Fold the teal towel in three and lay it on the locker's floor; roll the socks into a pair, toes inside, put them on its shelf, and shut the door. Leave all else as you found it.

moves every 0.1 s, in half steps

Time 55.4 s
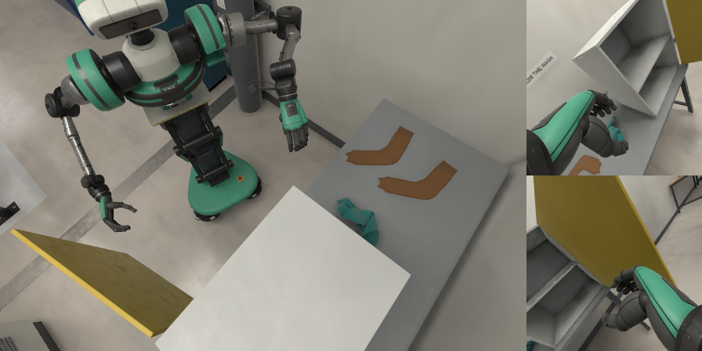C567 R355741309594527479477501403051t515513624i521580626m504580626r487581622l473583609e285698415 L511686363505598483475518595063t515492624i521414625m504414625r488414622l473411609e514664476

hold
R544500504500502504500
R591500509503502510500
R617498513503504512500
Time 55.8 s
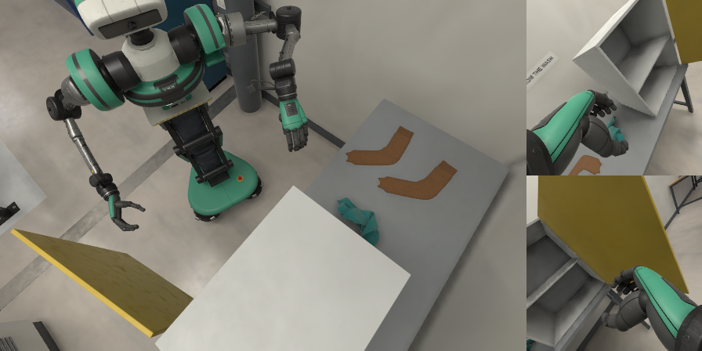C567 R364741310593530478477501403051t515513624i521580626m504580626r487581622l473583609e286700413 L511686363505598483475518595063t515492624i521414625m504414625r488414622l473411609e514664476

R616496515503504514500
R616496515503504512500e518530450
R613496513503502512500t500501500r500499500l500499500e523530438
R601494510501500514500e525526432
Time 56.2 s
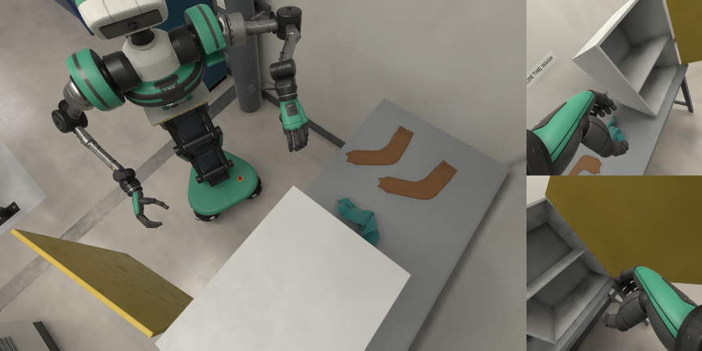C567 R390741312589539476474501404051t515514624i521580626m504580626r487581622l473582609e290706404 L511686363505598483475518595063t515492624i521414625m504414625r488414622l473411609e514664476

R587490507499496518500i500499500m500499500
R564484503496490524500
R544478498492486529500t500501500r500499500l500499500
R530472496491482533500
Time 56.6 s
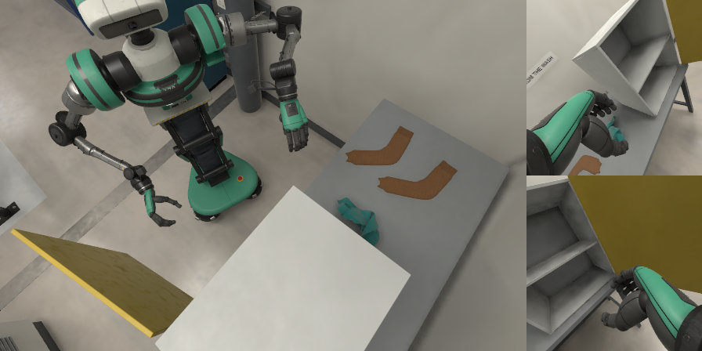C567 R401738313584551479479495402050t515514624i521579626m504579626r487580622l473582609e293707388 L511686363505598483475518595063t515492624i521414625m504414625r488414622l473411609e514664476

R524470494491480533500r500499500l500499500
R522470494491478533500t500501500i500499500m500499500
R522472494491478533500r500499500l500499500
R522472494489480535500t500506499i500497499m500498499
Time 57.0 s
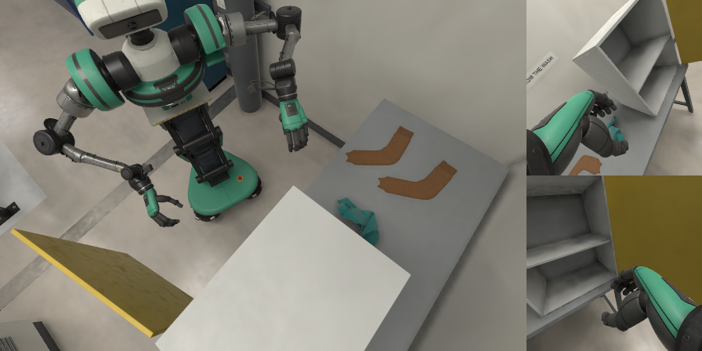C567 R406733312570570487498484401048t515515624i521578626m504578626r487579622l473581609e293697372 L511686363505598483475518595063t515492624i521414625m504414625r488414622l473411609e514664476

R522470494489480535500t500502500i500498500m500499500r500498500l500499500
R524470496491478533500t500505500i500497500m500498500
R524470496491478533500t500499500i500501500m500501500l500499500
R524470496491480533500t500499500i500501500m500499500
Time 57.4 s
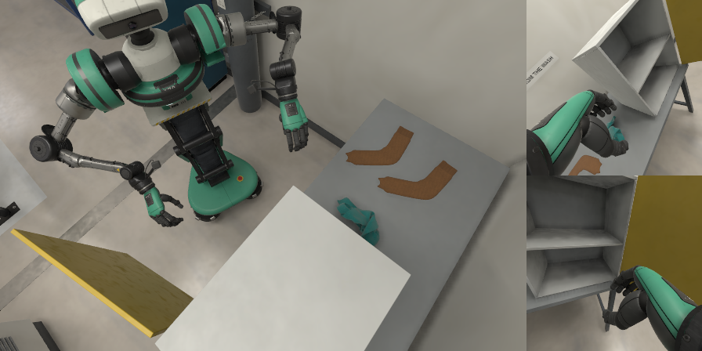C567 R410728311553584491517479404043t515519624i521576625m504577625r487577622l473580609e297693362 L511686363505598483475518595063t515492624i521414625m504414625r488414622l473411609e514664476

R524470496489480533500i500501500r500499500l500498500
R526472496491478533500i500499500
R526472496491478533500i500499500
R526472496491478533500t500505500i500497500m500499500
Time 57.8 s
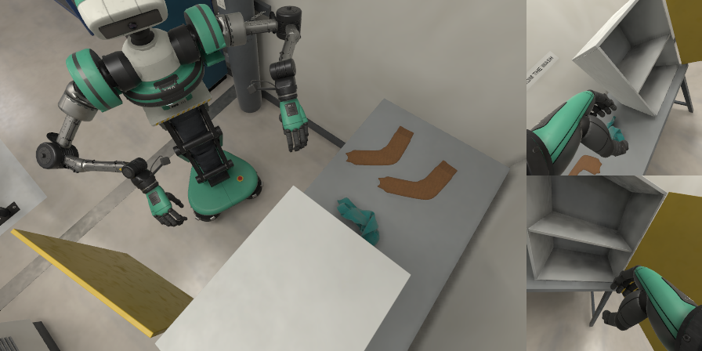C567 R415722311534594491536479409043t515518624i521576625m504576625r487576622l473578609e305694355 L511686363505598483475518595063t515492624i521414625m504414625r488414622l473411609e514664476

R524472496489480533500t500501500i500499500
R524474496488480531500
R522476498490482529500t500498500
R518482499494486523500
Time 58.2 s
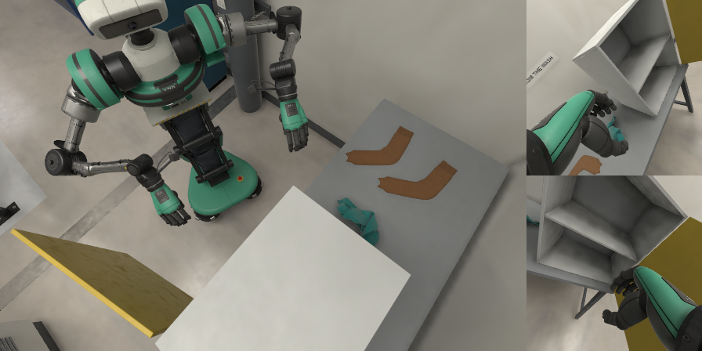C567 R418718310516598488550481416041t515519624i521575625m504575625r487576622l473578609e315694348 L511686363505598483475518595063t515492624i521414625m504414625r488414622l473411609e514664476

R512488499495490516500
hold
R500496500
hold
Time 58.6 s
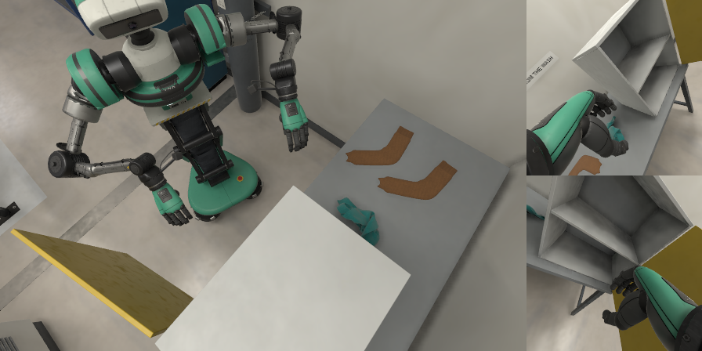C567 R419717310509599486555484418042t515518624i521575625m504575625r487576622l473578609e318694346 L511686363505598483475518595063t515492624i521414625m504414625r488414622l473411609e514664476

hold
R500500500
B500504502
B499512507
B499521513
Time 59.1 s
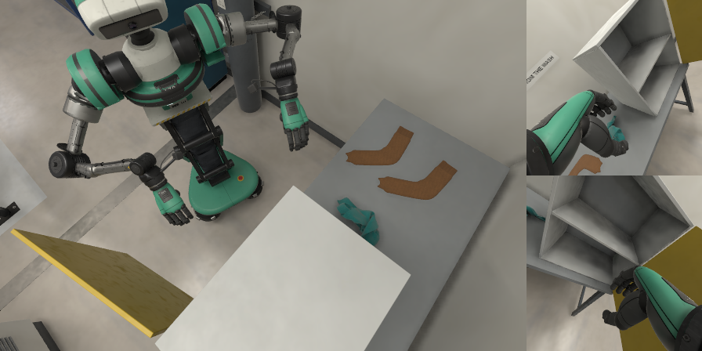C567 R421717310510599487556483419042t515518624i521575625m504575625r487576622l473578609e321694346 L513686364505598484474517595063t515492624i521414625m504414625r488414622l473411609e515664478

B498529518
B498536522
B497543526
B497548529
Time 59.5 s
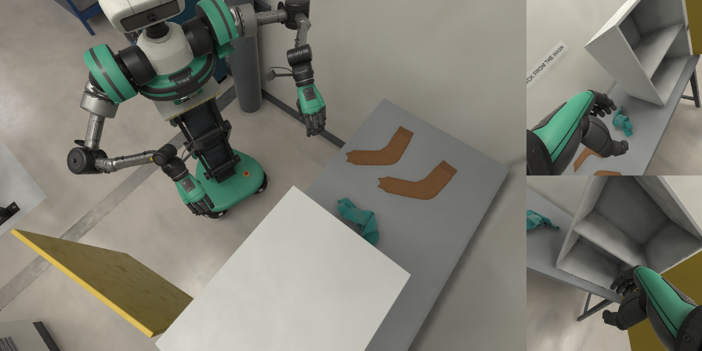C567 R438717319511599487560483422042t515518624i521575625m504575625r487576622l473578609e337694350 L526686377506598484470517594063t515492624i521414625m504414625r488414622l473411609e524664493

B496552532
B496554533
B496555534
B496555534
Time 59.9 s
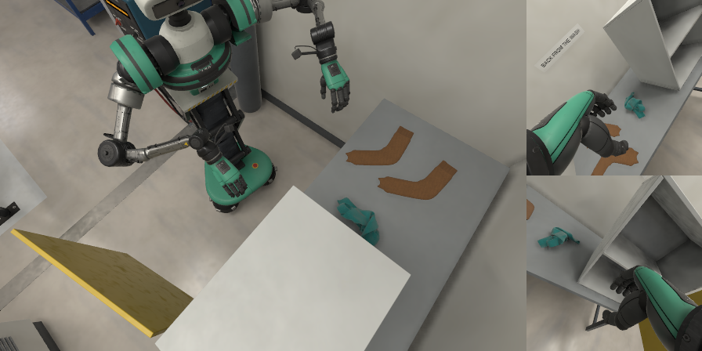C567 R469717338512599488568483428042t515518624i521575625m504575625r487576622l473578609e363694358 L551686405507598484460517590063t515492624i521414625m504414625r488414622l473411609e535664517

B496553533
B497549530
B497544527
B497539524
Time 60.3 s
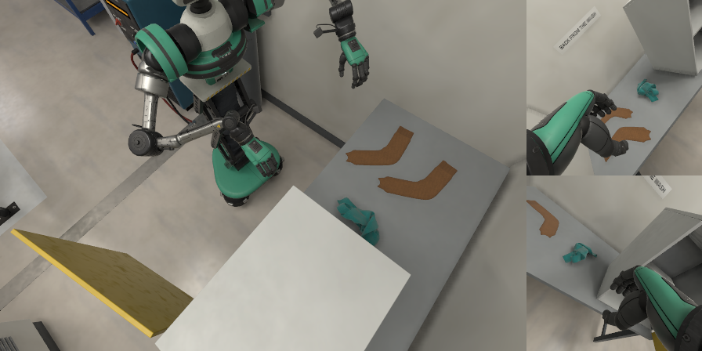C567 R494716356512599489574483434042t515518624i521575625m504575625r487576622l473578609e387694367 L570687430509598485452518586063t515492624i521414625m504414625r488414622l473411609e544664540

B498532520
B499523514
B499514509
B500506504
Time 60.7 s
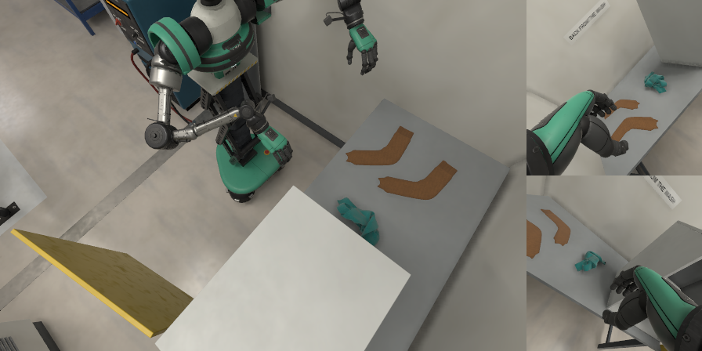C567 R506716367513599489576483438042t515518624i521575625m504575625r487576622l473578609e398694372 L579687444509598485449518584063t515492624i521414625m504414625r488414622l473411609e548664553

B504502501
B510502501
B517504502
B523505503
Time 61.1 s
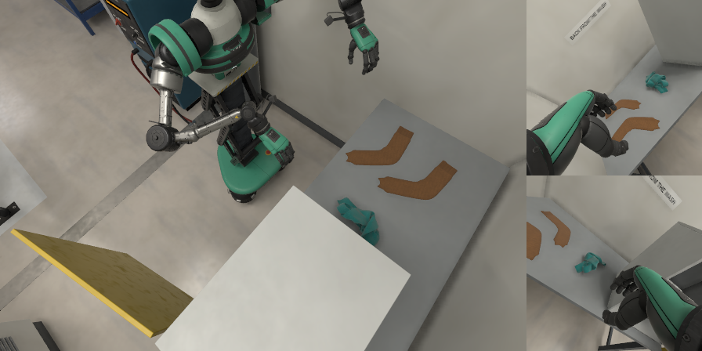C567 R508716365514599490577483438042t515518624i521575625m504575625r487576622l473578609e402694370 L580686443510598485448518584063t515492624i521414625m504414625r488414622l473411609e551664552

B529506504
B534507505
B538508505
B541508505
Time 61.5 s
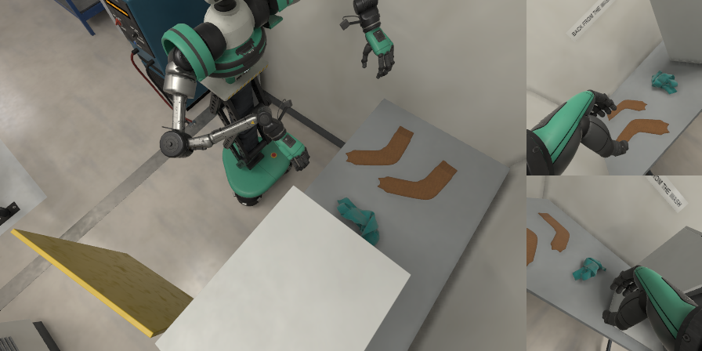C567 R522716359513599490577483439042t515518624i521575625m504575625r487576622l473578609e415694363 L594686437510598485447518583063t515492624i521414625m504414625r488414622l473411609e562664546

B543509506
B544509506
B544509506
B542509506
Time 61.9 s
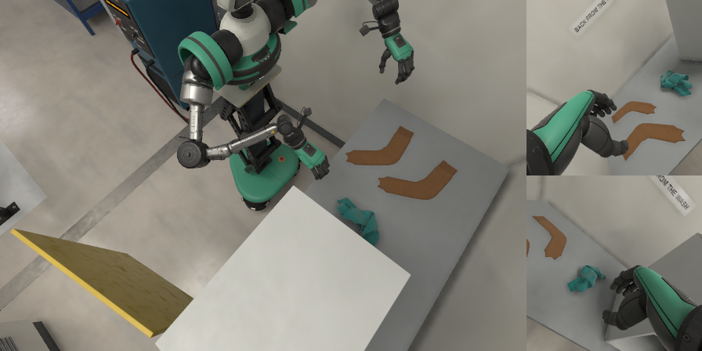C567 R540717350513599490578483440042t515518624i521575625m504575625r487576622l473578609e432694353 L610686430510598486446518582063t515492624i521414625m504414625r488414622l473411609e576664538

B539509506
B535508505
B531506504
B525505503
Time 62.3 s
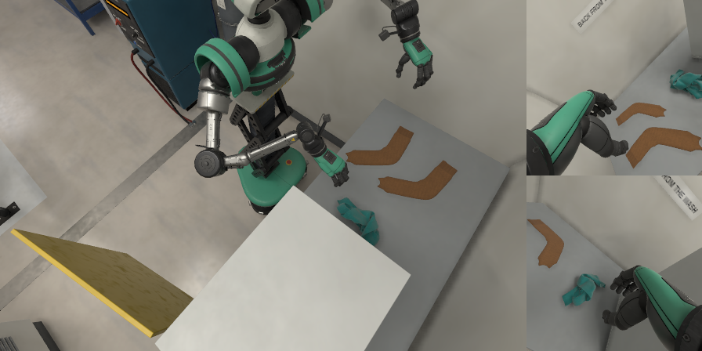C567 R555717344513599491579484441042t515518624i521575625m504575625r487576622l473578609e447694345 L624687425510598486445517581063t515492624i521414625m504414625r488414622l473411609e588664532

B519504502
B512503502
hold
hold
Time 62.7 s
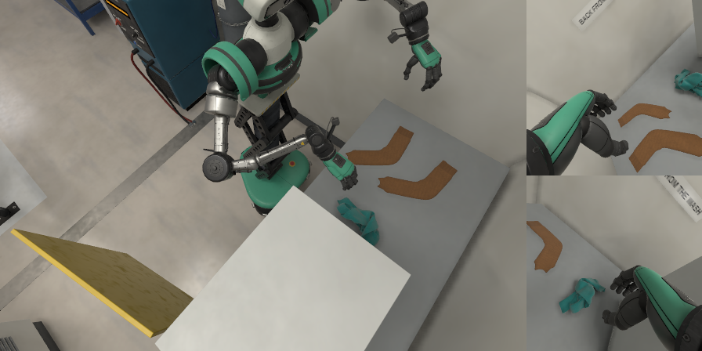C567 R560717341513599491580484442042t515518624i521575625m504575625r487576622l473578609e452694342 L629687422510599486444517581063t515492624i521414625m504414625r488414622l473411609e592664530

hold
hold
hold
hold
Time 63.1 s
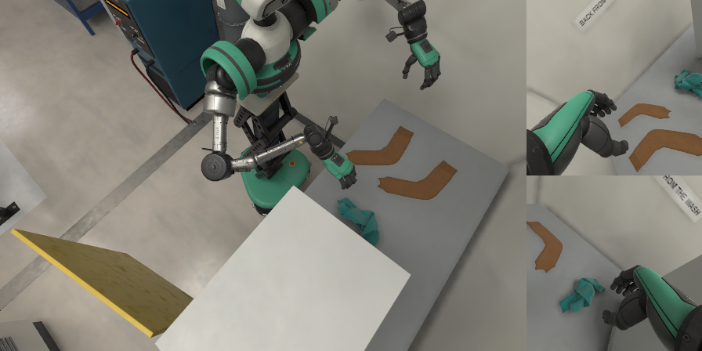C567 R559716342514599490580483442042t515518624i521575625m504575625r487576622l473578609e452694342 L628686423510598486444518581063t515492624i521414625m504414625r488414622l473411609e592664530

hold
hold
hold
hold
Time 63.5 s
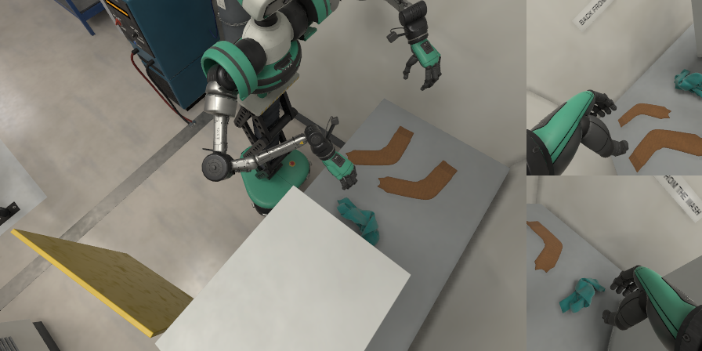C567 R560717342514599491580483442042t515518624i521575625m504575625r487576622l473578609e452694342 L628686423510598486444517581063t515492624i521414625m504414625r488414622l473411609e592664530

R500510500e503522508 L500510500e500516498
R502526500e505552514 L502526500e502538496
R502546500e507576517 L500546500e502558496
R500556500e505584518 L500554500e502568496
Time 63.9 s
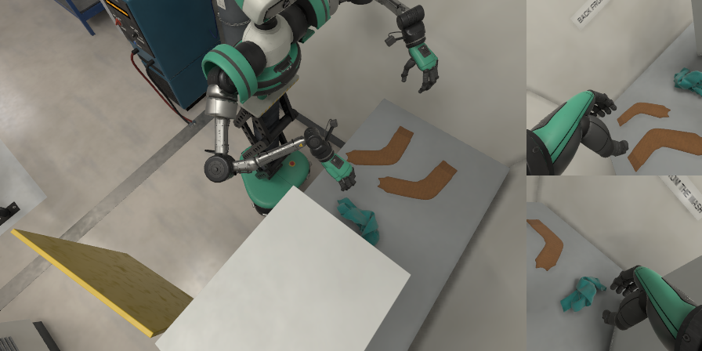C567 R560722342514599491580483442042t515518624i521575625m504575625r487576622l473578609e453702344 L628692423510598486444517581063t515492624i521414625m504414625r488414622l473411609e592670530

R500556500e506584520 L500556498e502568496
R500550500e507576517 L500550498e502562496
R500542500e507570515 L498544500e502558496
R500532502e511566513 L498532500e504556494
